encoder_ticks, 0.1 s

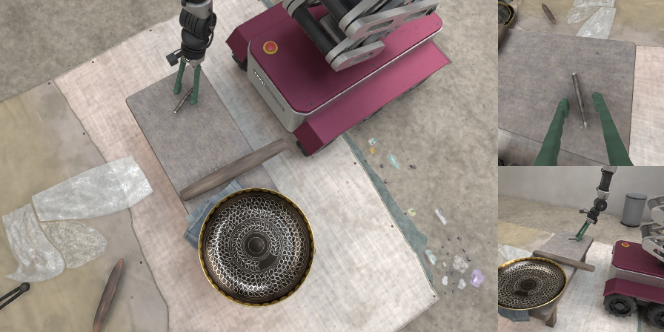R joints 24 103 5 72 132 20 1, 555 -113 18, 43 17 -89, 36 -93 0, 48. Torso joints 21. Camera 660 408 1023, -14 -21 -97, -83 56 0
2326,3215,2108,2871,3545,2279,2063,48,21

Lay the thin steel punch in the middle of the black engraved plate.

2325,3220,2108,2865,3546,2279,2063,38,20
